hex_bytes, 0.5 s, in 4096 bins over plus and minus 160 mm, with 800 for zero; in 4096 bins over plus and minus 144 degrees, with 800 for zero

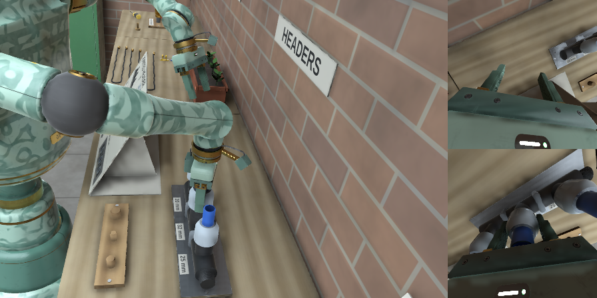R 18 567 663, 1 100 0, -13 0 -99, 57. L -18 460 1029, 38 90 -20, -47 0 -88, 70. Base. Camera 672, 7 54 84, 99 -12 0

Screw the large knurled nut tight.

7FD7FB8057FA7FEB8D89E8008008008008008005D8800800800
